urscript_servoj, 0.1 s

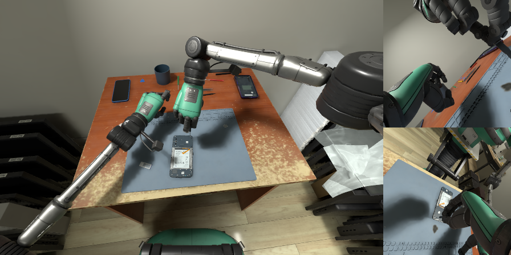R joints 92 14 -94 68 117 -93 -118, 471 0 847, 9 7 -99, -98 20 -7, 0, tips 13 38 125, 21 48 122, 4 54 123, -9 33 67, -19 34 62. L joints 15 30 -27 103 -3 -7 23, 590 99 824, 73 -26 -63, -52 38 -76, 10, tips 17 -29 107, 18 -65 108, 6 -43 74, -10 -40 66, -21 -40 60. Torso joints 217. Base. Head 0 44. Camera 148 0 1258, 60 0 -80, 0 -100 0
servoj([1.6067, 0.2503, -1.6361, 1.1783, 2.0501, -1.6191, -2.0557]) # right
rq_move(255) # right
set_thumb([0.013, 0.038, 0.125]) # right
set_index([0.021, 0.048, 0.122]) # right
set_middle([0.004, 0.054, 0.123]) # right
set_ring([-0.009, 0.033, 0.067]) # right
set_little([-0.019, 0.034, 0.062]) # right
servoj([0.2584, 0.5163, -0.4731, 1.7941, -0.0454, -0.1270, 0.4058]) # left
rq_move(227) # left
set_thumb([0.017, -0.029, 0.107]) # left
set_index([0.018, -0.065, 0.108]) # left
set_middle([0.006, -0.043, 0.074]) # left
set_ring([-0.010, -0.040, 0.066]) # left
set_little([-0.021, -0.040, 0.060]) # left
set_torso([0.217])
set_base([0.000, 0.000, 0.0000])
set_head([0.0025, 0.7664])

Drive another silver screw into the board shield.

servoj([1.6039, 0.2609, -1.6329, 1.1920, 2.0512, -1.6046, -2.0293]) # right
rq_move(254) # right
set_thumb([0.011, 0.046, 0.122]) # right
set_index([0.020, 0.047, 0.122]) # right
set_middle([0.005, 0.049, 0.120]) # right
set_little([-0.018, 0.034, 0.063]) # right
rq_move(228) # left
set_thumb([0.017, -0.028, 0.107]) # left
set_ring([-0.010, -0.040, 0.065]) # left
set_base([0.000, 0.000, 0.0003])
set_head([0.0038, 0.7662])
